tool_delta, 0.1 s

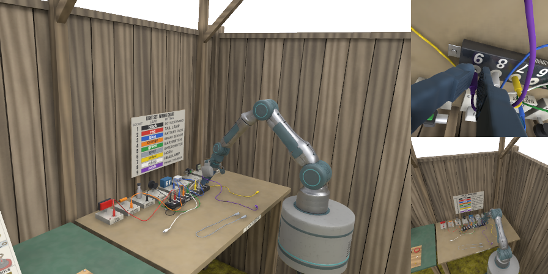R 26 725 1817, -37 91 15, -57 -10 -82, 10. Base. Camera 1619, 1 23 97, 100 -5 0

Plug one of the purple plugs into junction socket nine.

R502499505500503500495 B500500500
